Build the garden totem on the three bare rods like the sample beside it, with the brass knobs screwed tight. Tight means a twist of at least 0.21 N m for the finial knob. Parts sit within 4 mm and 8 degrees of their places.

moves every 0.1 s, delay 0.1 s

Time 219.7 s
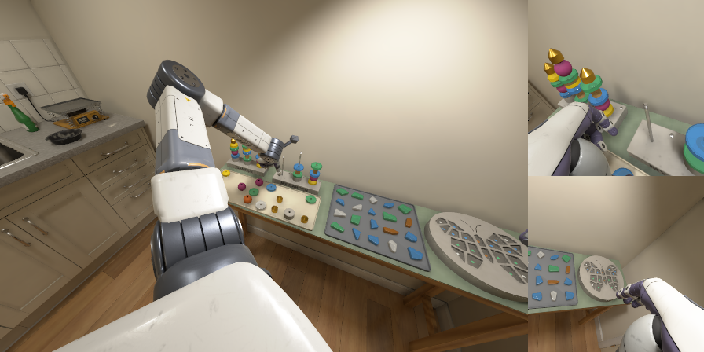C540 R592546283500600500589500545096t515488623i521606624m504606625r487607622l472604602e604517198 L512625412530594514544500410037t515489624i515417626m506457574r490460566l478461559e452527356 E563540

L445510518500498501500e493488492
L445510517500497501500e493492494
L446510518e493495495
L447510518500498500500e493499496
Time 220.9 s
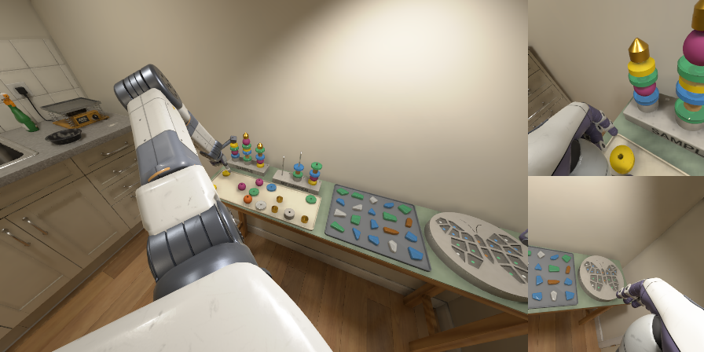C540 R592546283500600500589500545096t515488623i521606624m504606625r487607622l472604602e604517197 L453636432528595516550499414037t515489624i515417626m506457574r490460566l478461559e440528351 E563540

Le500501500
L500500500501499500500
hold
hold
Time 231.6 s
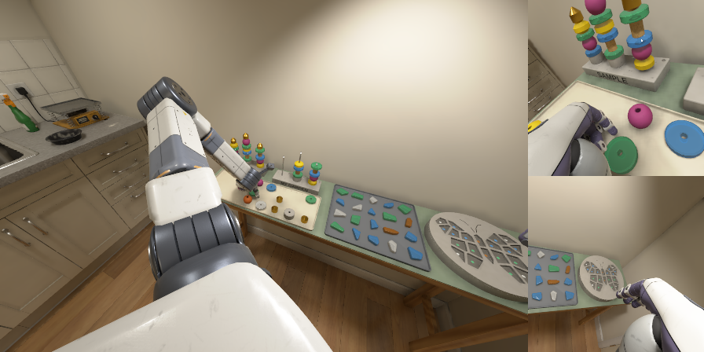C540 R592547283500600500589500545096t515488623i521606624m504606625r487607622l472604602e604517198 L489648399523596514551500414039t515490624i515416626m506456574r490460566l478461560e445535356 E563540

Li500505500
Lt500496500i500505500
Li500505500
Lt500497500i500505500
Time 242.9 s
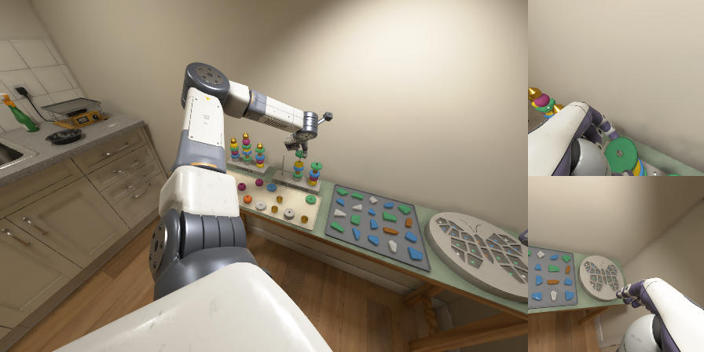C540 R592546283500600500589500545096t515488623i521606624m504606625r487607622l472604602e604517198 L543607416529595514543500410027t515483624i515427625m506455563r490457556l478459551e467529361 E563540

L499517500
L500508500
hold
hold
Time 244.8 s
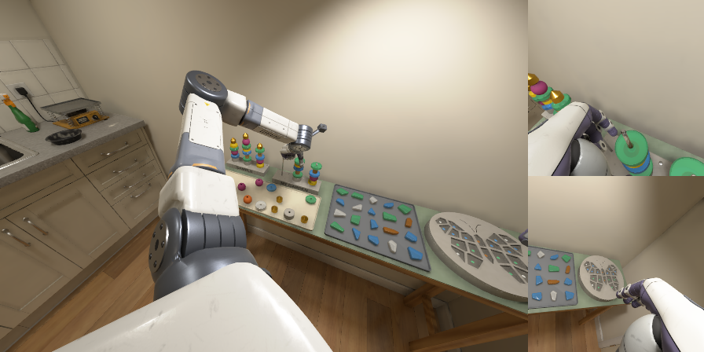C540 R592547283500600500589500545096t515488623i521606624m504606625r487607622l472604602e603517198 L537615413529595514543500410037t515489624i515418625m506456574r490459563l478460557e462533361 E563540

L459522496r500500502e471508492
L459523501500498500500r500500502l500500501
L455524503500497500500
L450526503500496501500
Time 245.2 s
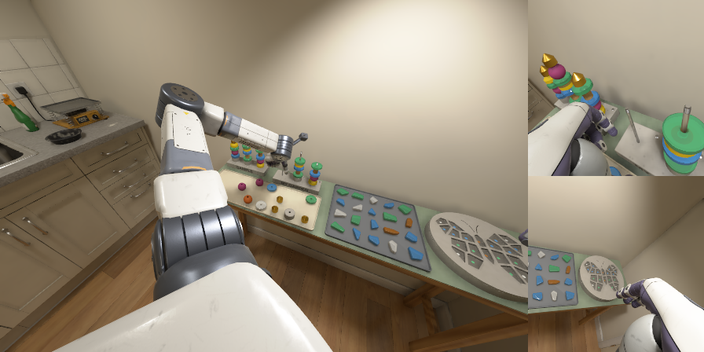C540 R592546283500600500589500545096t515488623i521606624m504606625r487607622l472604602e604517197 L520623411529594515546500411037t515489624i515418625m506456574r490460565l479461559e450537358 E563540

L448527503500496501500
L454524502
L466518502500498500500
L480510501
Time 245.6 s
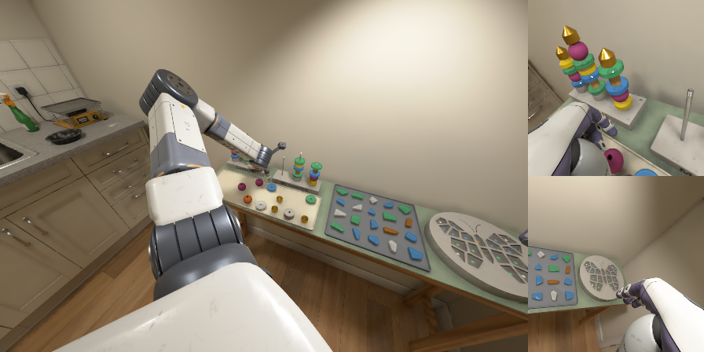C540 R592546283500600500589500545096t515488623i521606624m504606625r487607622l472604602e604517198 L501634413528594516550500413037t515489624i515418625m506456574r490459566l478461559e447531356 E563540

L492504500
L498501500
hold
hold
L500505500t500498500i500502500
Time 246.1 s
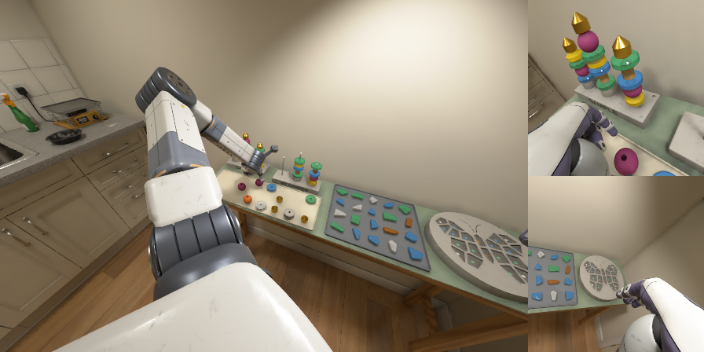C540 R592546283500600500589500545096t515488623i521606624m504606625r487607622l472604602e604517198 L496636413528594517551500414037t515489624i515418625m506456574r490459566l478461559e447530355 E563540

L500510500t501493500i501507500m500500498r500500498l500500499
L500518501t500498500i500502500m499500500r500501500l501500500
L500522501t500494500i500506500m500500499r500500499l501500499
L500520500t500501500i500498500m500500501r500500501l500500501
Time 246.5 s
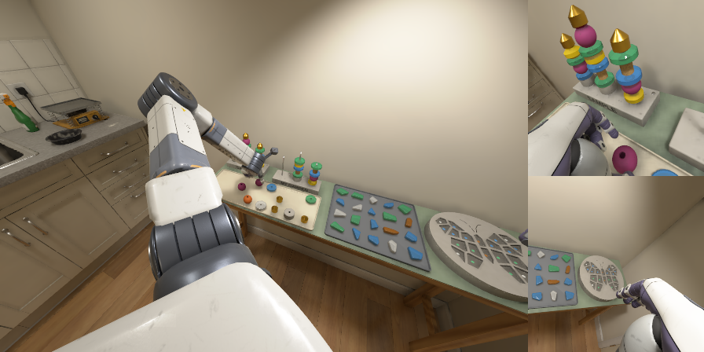C540 R592546283500600500589500545096t515488623i521606624m504606625r487607622l472604602e604517198 L496640413528594517551500414030t515485624i515422625m506456573r490460565l479461559e446534356 E563540

L500514500i500498500
Lt500503500
hold
hold
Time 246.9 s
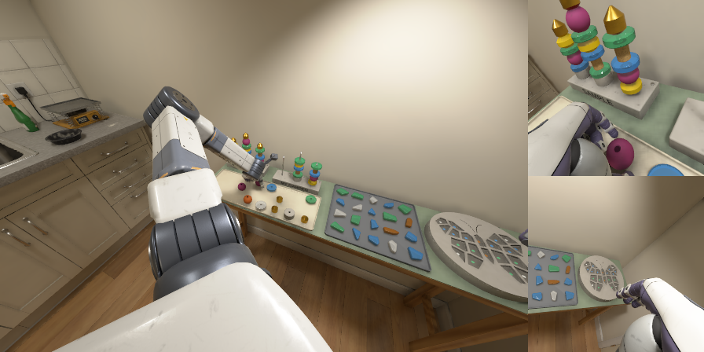C540 R592546283500600500589500545096t515488623i521606624m504606625r487607622l472604602e604517197 L496646413528594517551500414032t515485624i515421625m506456574r490460566l478461560e445540357 E563540

hold
Lt500494500i500505500
hold
Li500505500
Lt500495500i500505500
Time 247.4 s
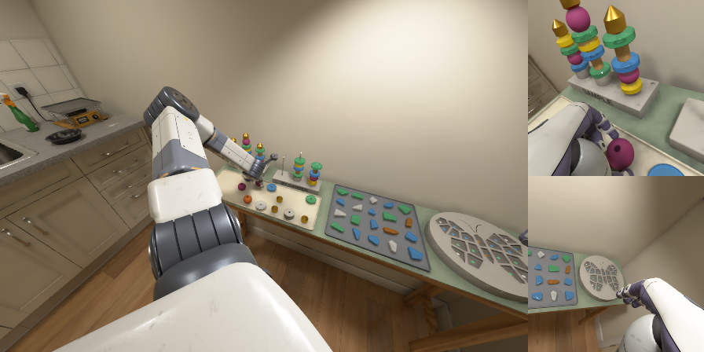C540 R592546283500600500589500545096t515488623i521606624m504606625r487607622l472604602e604517198 L496646413528594517551500414026t515481625i515425625m506456574r490460566l478461560e445540357 E563540

Lt500496500i500505500
Lt500496500i500505500
Lt500499500i500501500
Lt500495499i500505499m500500499r500500499l501500499
L500501500t501490498i501510498m500500497r500500497l501500497
Lt501488497i501512497
L500499500m500500497r500500497l501500497
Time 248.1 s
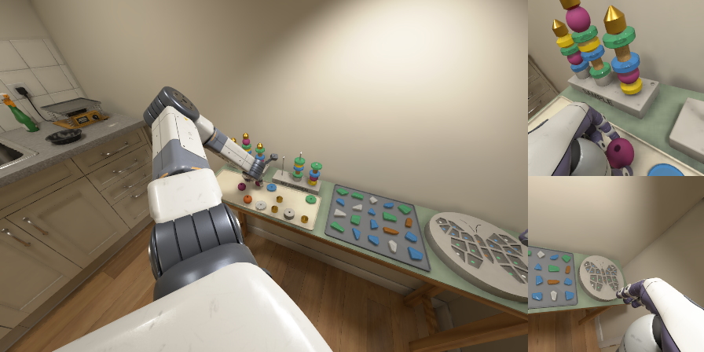C540 R592546283500600500589500545096t515488623i521606624m504606625r487607622l472604602e604517198 L496646413528594517551500414020t515478625i515429625m506456573r490460565l479461559e445540357 E563540

L500493500t501488498i502512498m500500497r500500497l500500498
L502484500m500500497l500500498
L510472501i501512498m500500497r500500497l500500498e505478497
L519462502500501500500e507475496
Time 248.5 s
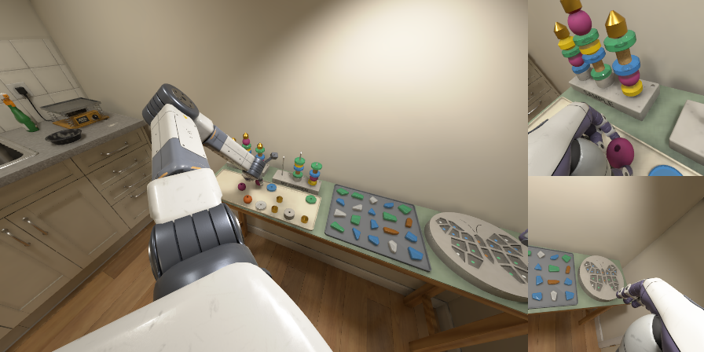C540 R592546283500600500589500545096t515488623i521606624m504606625r487607622l472604602e604517197 L496643413528595517551500414020t515477624i516429626m506456569r490460561l479460555e446538357 E563540

L528458502i501512497m500500497r500499497l500499498e506478496
L534457502500502500500e505484497
L536457503500502500500m500500497l500499498e504489498
L536457503500502500500r499499498l500499498e505491499
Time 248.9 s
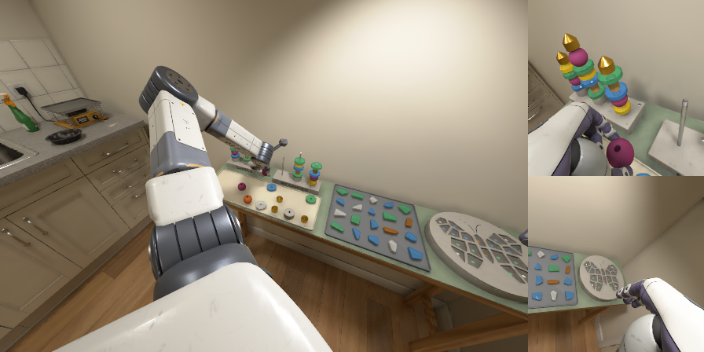C540 R592546283500600500589500545096t515488623i521606624m504606625r487607622l472604602e603517198 L506627414528595517550500413020t515478625i515430625m506456566r490459558l479460553e448529356 E563540

L535457503500502500500e507493500
L536457503500503500500m500499499r500499499l500499499e510493501
L536458504e513492502
L537460504500502500500m500499499r500498499e519489503
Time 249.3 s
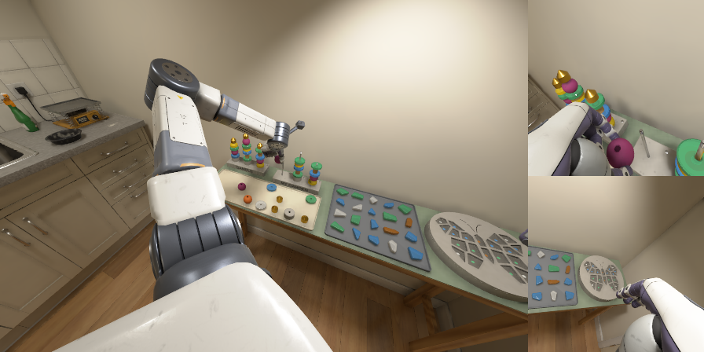C540 R592546283500600500589500545096t515488623i521606624m504606625r487607622l472604602e604517198 L520610415529595516547500412020t515478625i515430625m506456564r490458556l478458551e451526355 E563540

L540467504500502500500e528487504
L542477503500502500500e535487504
L536489502500502500500e533490503
L526497502e524494502
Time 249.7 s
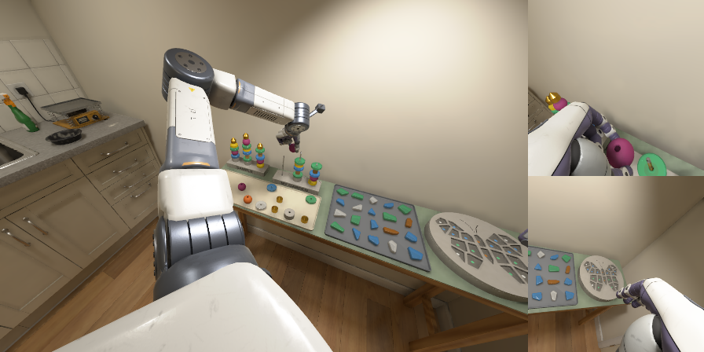C540 R592547283500600500589500545096t515488623i521606624m504606625r487607622l472604602e604517198 L536597416528595515545500411020t515478625i515430625m506455563r490457555l478458551e462522357 E563540

L513500501500501499500e513497501
hold
hold
hold
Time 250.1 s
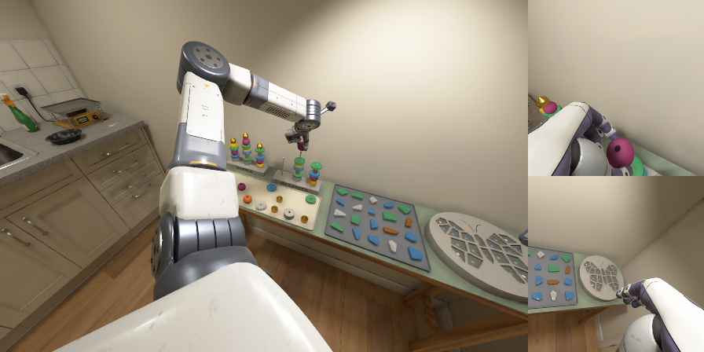C540 R592546283500600500589500545096t515488623i521606624m504606625r487607622l472604602e603517197 L543596416529595514543500410020t515478625i515430625m506455563r490457555l478458551e468520357 E563540

hold
L501502499
L500505499
L500509499
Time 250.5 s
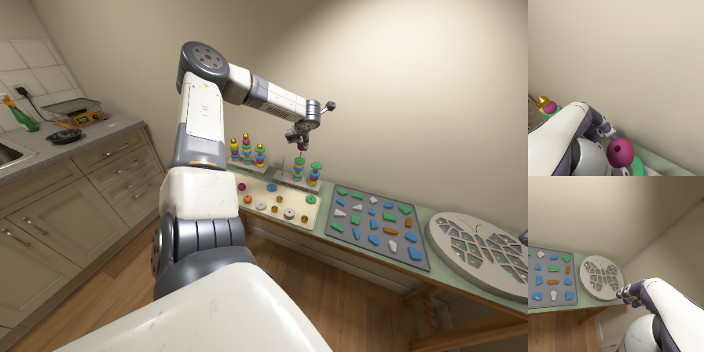C540 R592546283500600500589500545096t515488623i521606624m504606625r487607622l472604602e603517198 L543597416529595514543500410020t515478625i515430625m506455563r490457555l478458551e468520357 E563540

L500511499
L500512499
L500512500
L500517500
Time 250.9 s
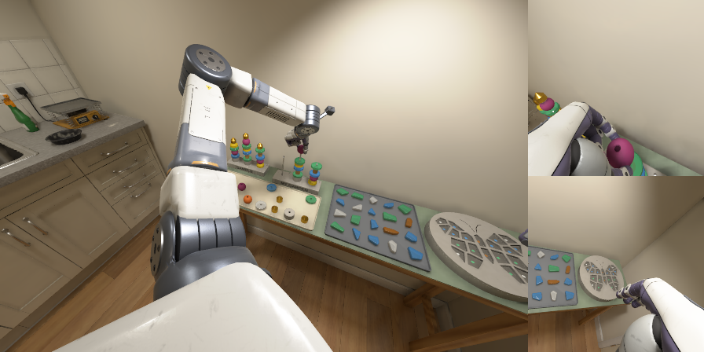C540 R592546283500600500589500545096t515488623i521606624m504606625r487607622l472604602e604517197 L543601416529595514543500410020t515478625i515430625m506455563r490457555l478458551e469521358 E563540

L500520500
L500519500
L500512500
L500506500
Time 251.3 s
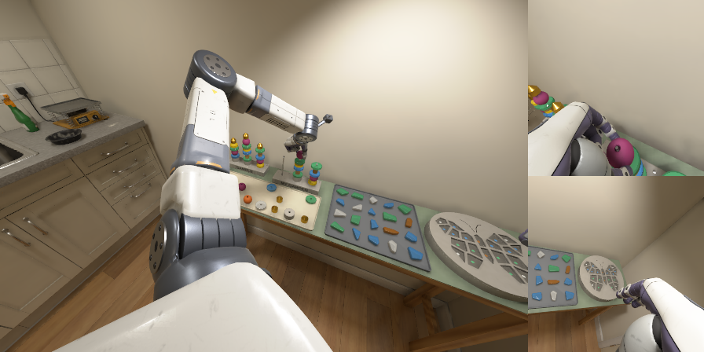C540 R592546283500600500589500545096t515488623i521606624m504606625r487607622l472604602e604517197 L543608416529595514543500410020t515478625i515430625m506455563r490457555l478458551e471524359 E563540

hold
Lt500487497
hold
hold
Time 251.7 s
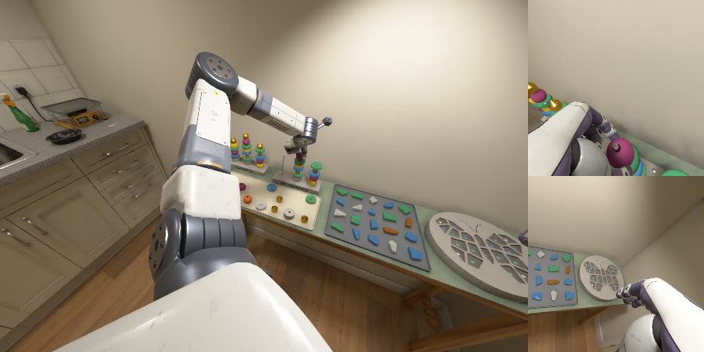C540 R592546283500600500589500545096t515488623i521606624m504606625r487607622l472604602e604517198 L543609416529595514543500410020t515478625i515430625m506455563r490457555l478458551e472524360 E563540

Lt501494499i501506499
Lt501500500i500501500
Lt501502500i500498500
Lt500504500i500496500
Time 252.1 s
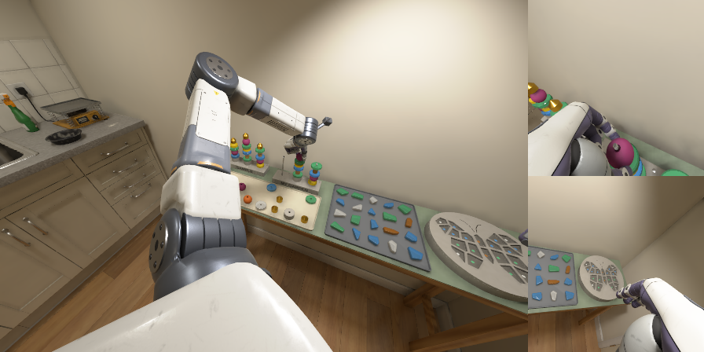C540 R592546283500600500589500545096t515488623i521606624m504606625r487607622l472604602e604517198 L543609416529595514543500410021t515478625i515429626m506455563r490457555l478458551e472524359 E563540

Lt500510500i500490500m500501503r500501502l500501501
Lt500508500m500501507r500504504l501503503
Li500495500m500502507r500501505l500501504
Lt500501500m500501507r500501503l500501503
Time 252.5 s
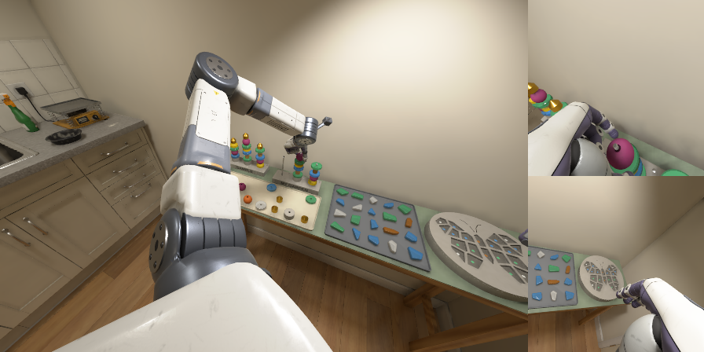C540 R592546283500600500589500545096t515488623i521606624m504606625r487607622l472604602e604517198 L543609416529595514543500410033t515487625i515420626m506456566r490458557l478459552e472524360 E563540

Lm500500505r500499505l500499504
Ll501501504
L497500497l501501504
L493500492m500500501r500500502
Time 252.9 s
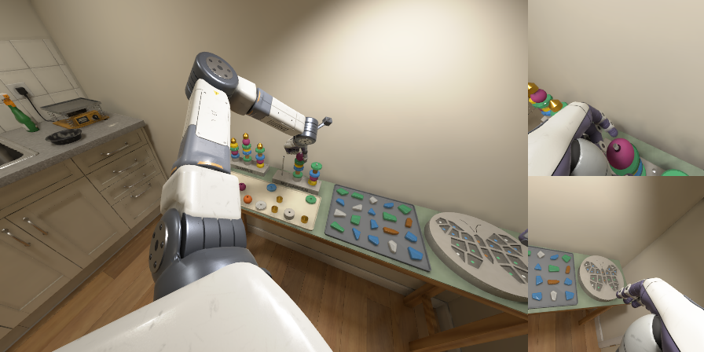C540 R592546283500600500589500545096t515488623i521606624m504606625r487607622l472604602e604517198 L543609416529595514543500410035t515488625i515419626m506457573r490459563l478460557e472524360 E563540

L487504482
L481509470r500501501e477503497
L481516460500501500500r500501501e477506498
L485522454500502500500e483507499
